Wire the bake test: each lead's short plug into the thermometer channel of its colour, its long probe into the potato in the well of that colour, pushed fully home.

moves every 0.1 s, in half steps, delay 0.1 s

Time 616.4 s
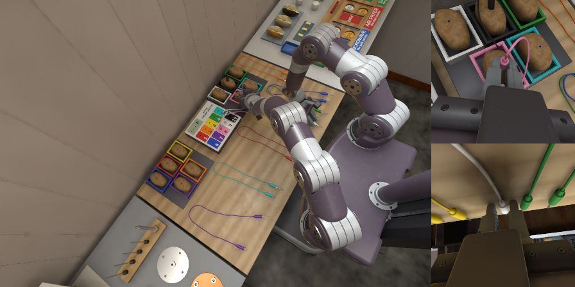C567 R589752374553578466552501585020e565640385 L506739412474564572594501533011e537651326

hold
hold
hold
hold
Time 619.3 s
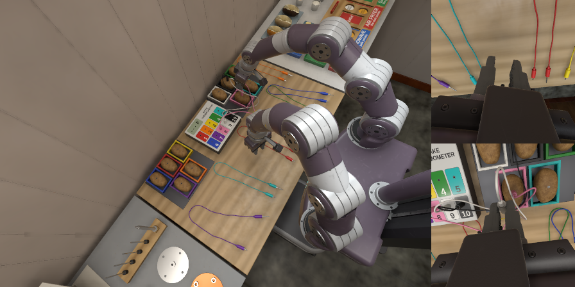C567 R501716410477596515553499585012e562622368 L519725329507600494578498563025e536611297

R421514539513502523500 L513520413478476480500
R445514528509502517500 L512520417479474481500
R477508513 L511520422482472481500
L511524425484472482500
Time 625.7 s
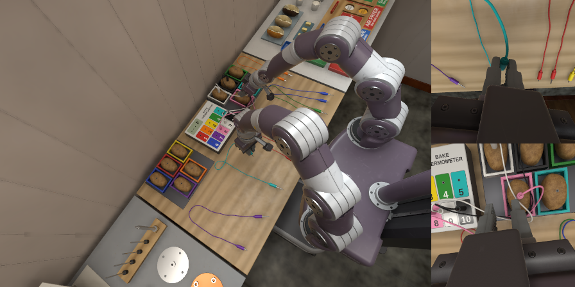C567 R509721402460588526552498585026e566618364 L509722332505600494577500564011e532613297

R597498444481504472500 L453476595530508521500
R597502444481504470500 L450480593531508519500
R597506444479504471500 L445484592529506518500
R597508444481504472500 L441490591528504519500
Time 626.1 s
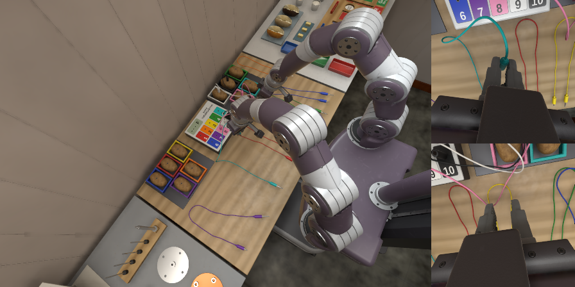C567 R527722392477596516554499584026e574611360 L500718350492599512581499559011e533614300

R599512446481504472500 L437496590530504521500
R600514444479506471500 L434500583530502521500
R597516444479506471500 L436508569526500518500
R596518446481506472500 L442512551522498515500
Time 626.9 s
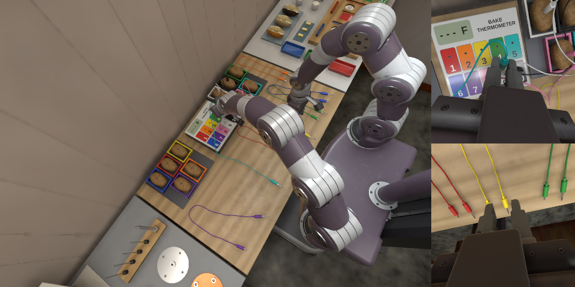C567 R567729370515598488561500579026e579608360 L478718378472587541582500557011e526626308

L500500497
hold
R501498498
hold
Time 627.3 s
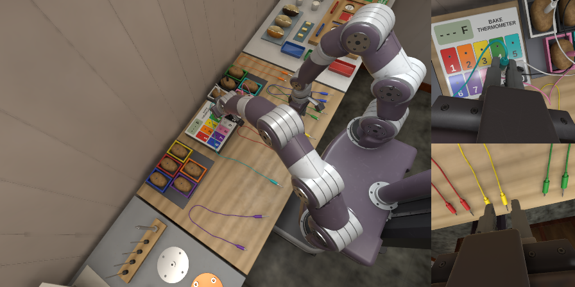C567 R568729370517598487561500579026e579609360 L478719378472587540582500557011e526626308

R502500497 L502496497
L504496498
hold
hold
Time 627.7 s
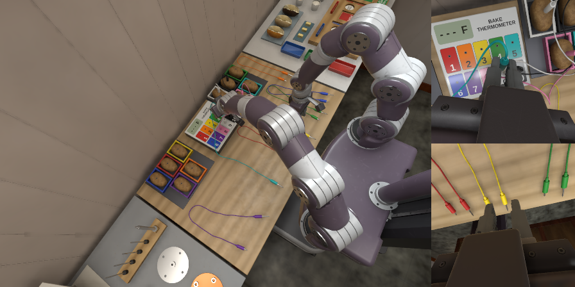C567 R568729369517598487561500579026e579609360 L478718377472587540582500557011e526626308

hold
L493500525511502506500
L489504553519506512500
L489520563520506516500
L490536558525504517500
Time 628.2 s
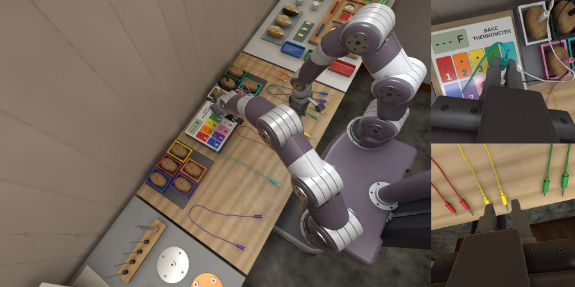C567 R568729369516598487561500579026e579609360 L477719383470583546583500555011e525629310

L494554536525504517500
L503564512523504516500
L506558499520502513500
L504544495515500510500
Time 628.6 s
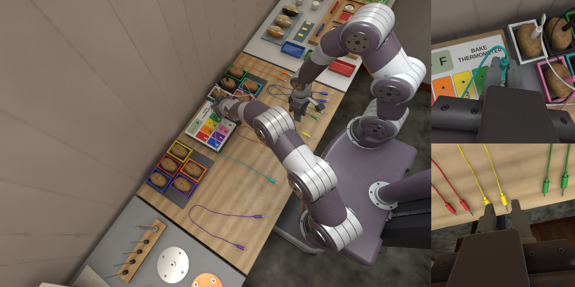C567 R568729370516598487561500579026e579609360 L475730392462570560585501553011e524640315

L502528497
L502518497
L502510497502500501500
L502508497
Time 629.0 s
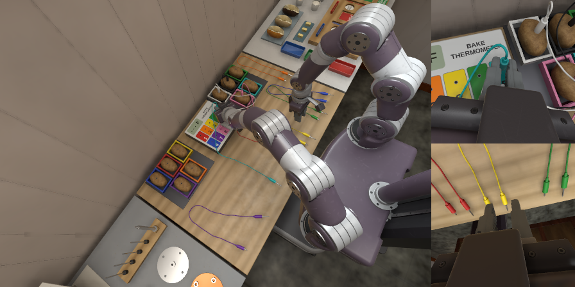C567 R568729369516598487561500579026e579609360 L475738392459564565585501553011e523646317

hold
hold
hold
L501510498
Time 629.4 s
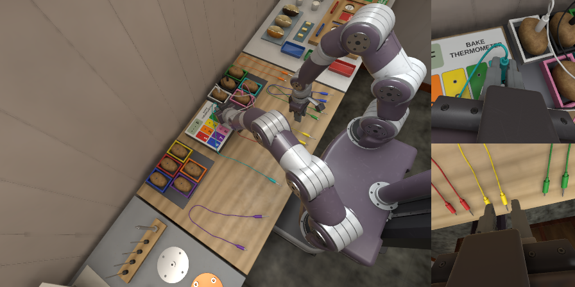C567 R568729369516598487561500579026e579609360 L476738392459564565585501552011e523647317

L502518497
L502522497
L502528497
L501534496
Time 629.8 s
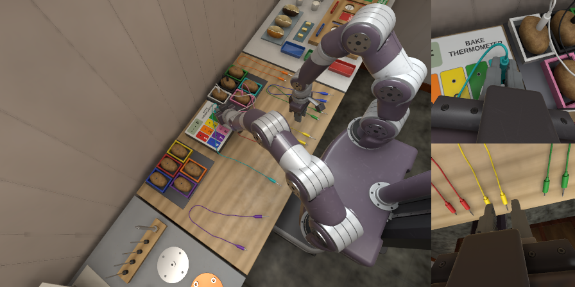C567 R568729369516598487561500579026e579609360 L476740392459563566585501552011e523649317

L502540494
R499500502
L504534495
hold
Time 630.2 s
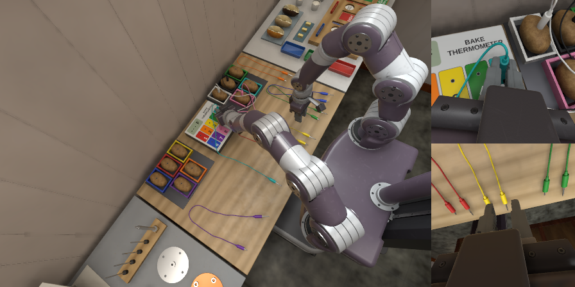C567 R568729369516598487561500579026e579609361 L476741392458562567585501552011e522651318

L504530495
L502516497
L502502497
L501500498
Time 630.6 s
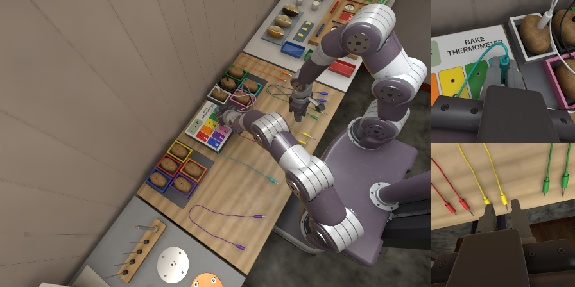C567 R568729369516598487561500579026e579609361 L476741392458563566585501552011e523650318

hold
hold
L502496497500500500500
hold
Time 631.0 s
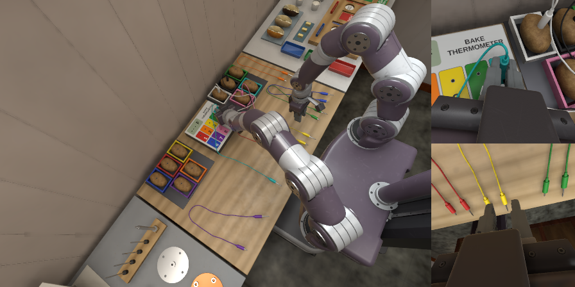C567 R568729369516598487561500579026e579609360 L476741392459564565585501552011e523649318

hold
hold
hold
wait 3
L502496497500500500514
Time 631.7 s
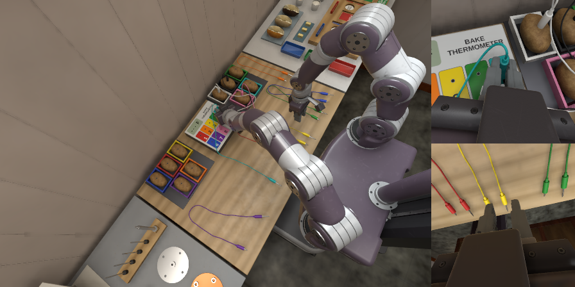C567 R568729370517598487561500579026e579609360 L476741392459564565585501552011e523649318

hold
hold
hold
hold
hold
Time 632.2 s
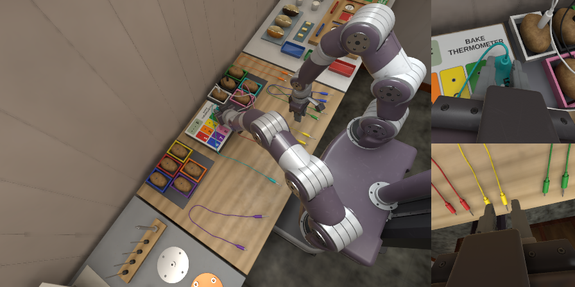C567 R568729369517598487561500579026e579609360 L476741392459564565585501552025e523649317

L502494497
L507476485494500498500
L512454469487500494500
L515440446481500492500
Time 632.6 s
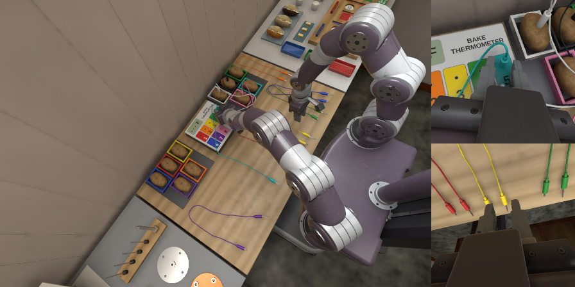C567 R568729370517598487561500579026e579609360 L476738390460566563585501552025e523646317

R499496492 L518436422476500491500
R484486469497496500500 L517442407475498490500
R465478444496494499500 L515454394474496487500
R453482424494492498500 L514464389474494485500
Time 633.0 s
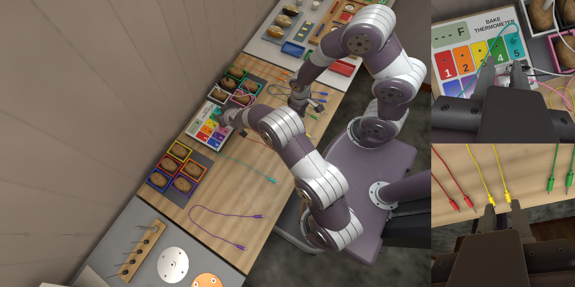C567 R566727365517598486560501580026e579608359 L481725373465579551585504552025e526628308

R446492414492488497500e485500473 L509470385474494485500e502436453
R442500409491488495500e485508473 L509478382474494485500e499444456
R442504409492490494500 L510484381475492483500
R442508409493492492500 L511490379475488483500
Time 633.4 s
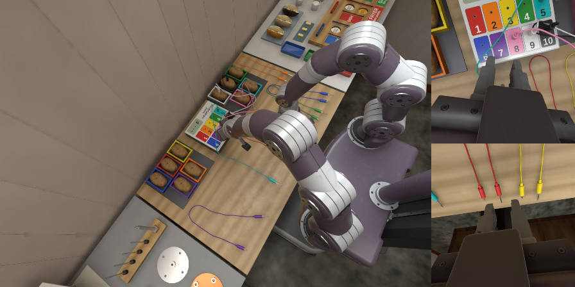C567 R553726347521596483553503585026e573609348 L483719348472590534583505555025e528614297

R442510409493494492500 L511492379476486481500
R445514408493498492500 L509496379476486481500
R447518409493500492500 L509498379478484480500
R447524412495502493500 L510502381479482478500
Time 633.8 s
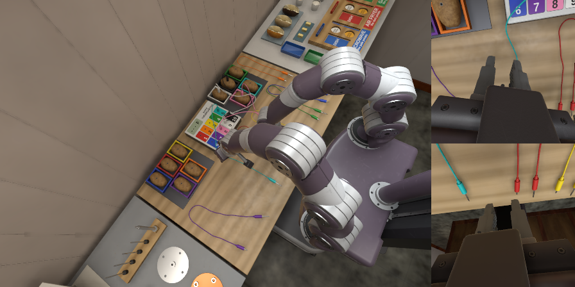C567 R541729328529594481550502586026e562616338 L485718322483597516578503562025e528607286

R448530418496506492500 L510504381479480478500
R459540432496510492500e445552467 L509508382477480477500e492498478
R472544452498510493500 L509510382476480479500
R486528476 L510514383476480479500
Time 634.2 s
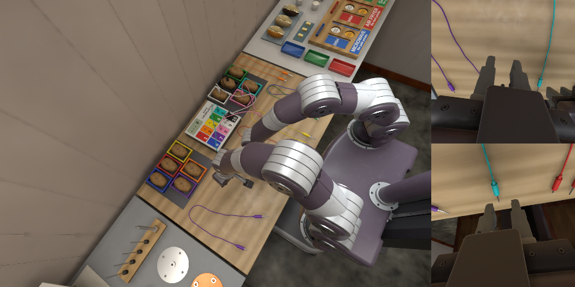C567 R531735313534591478554500584026e551626329 L487719300496600502570501571025e525606277

R498508493497502500500 L510516383476478479500
L509518385477478477500
L511520386480476477500
L508526389483476476500
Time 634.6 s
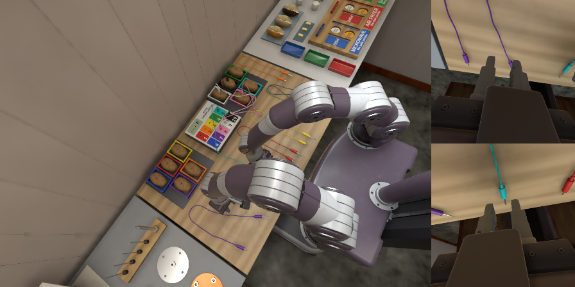C567 R529739310535591477555500583026e548630327 L489724272517598486557502582025e517609270

L507532391484478475500
L506538395485478473500
L507544404487480474500
L506550428490486477500
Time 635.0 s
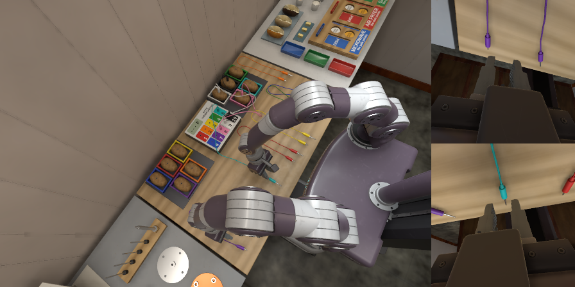C567 R529739310535591476556500583026e548630327 L490731248538591482542501591025e505618259

L506548454494494482500
L505528478
hold
L504498501
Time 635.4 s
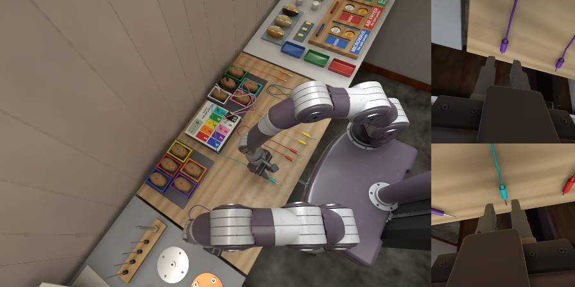C567 R529739310535591476556500583026e548630327 L490740240549585481538499593025e496629253

hold
hold
hold
R502498501 L502498501
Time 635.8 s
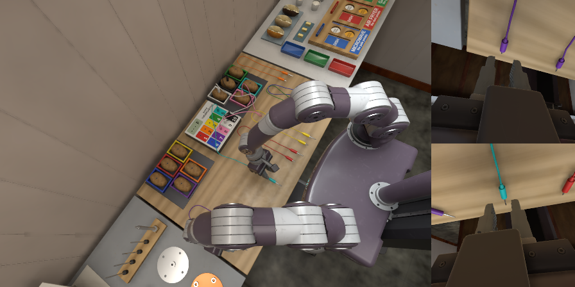C567 R529739310535591476556500583026e548630327 L491740240548585480538500593025e496629253

R500498503 L502498504
hold
hold
hold
R519528489495500493500
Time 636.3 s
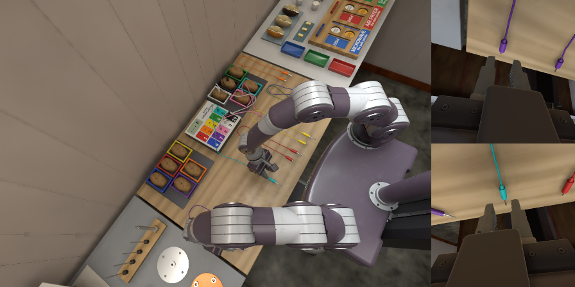C567 R529739310535591476556500583026e548630327 L490740241548585480538500593025e496629253

R535554479491500485500
R533560480490502484500
R523550487491502488500
R514534496494502495500
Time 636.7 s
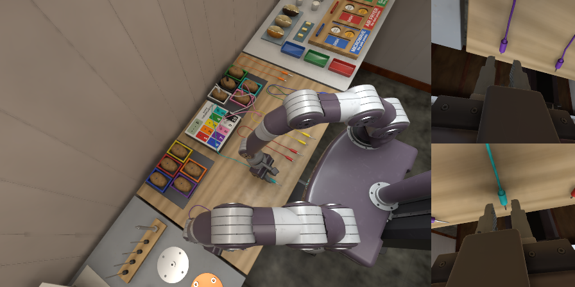C567 R533748307543586472556500583026e543639327 L490740240548585480538500593025e496629253

R507516501
R502504501500500500500
R502502501 L503498500
hold
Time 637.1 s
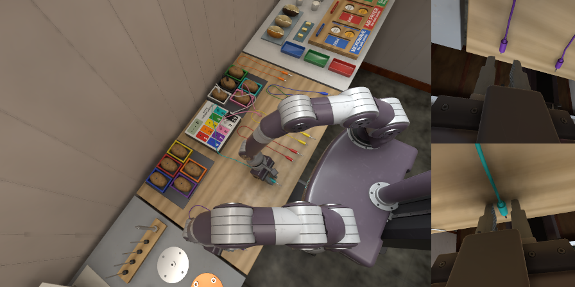C567 R535753306545584469556500583026e541644327 L491740240548585480538500593025e496629253

R502502501500500500475
hold
hold
R504502501
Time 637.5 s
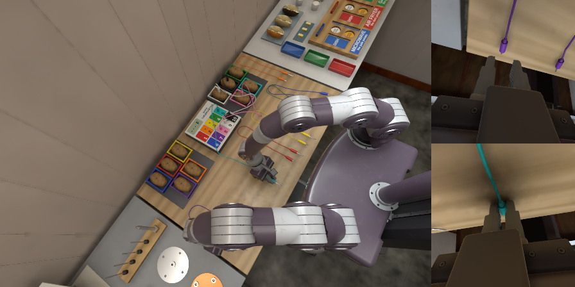C567 R534753306545584469556500583012e541645327 L490740240548585480538500593025e496629253

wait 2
R499480504503496505500
R493454509506492512500
R487424513506490515500
R488406516508486516500
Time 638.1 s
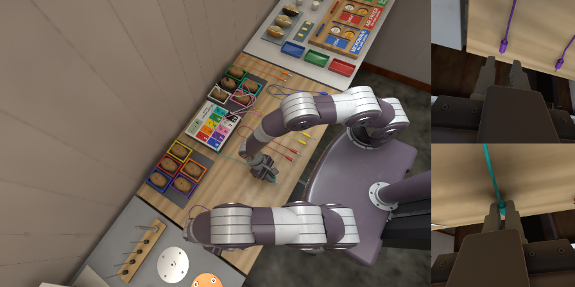C567 R533748307542586472554501584012e544639327 L490740240548585480538500593025e496629253

R490398520508484519500
R491396521510484520500
R495394522513484523500
R499394524514482524500
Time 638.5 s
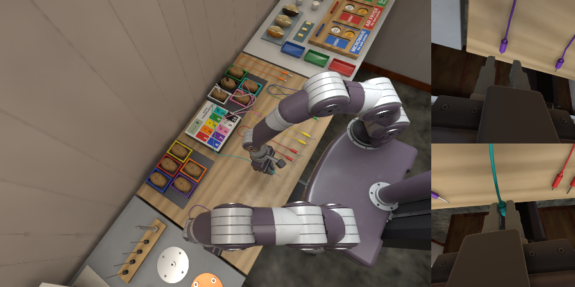C567 R531727311531593481544503590012e556620327 L490740240548585480538500593025e496629253

R502394530516482525500
R507396533516484525500
R510398536515490527500
R512400540512494527500
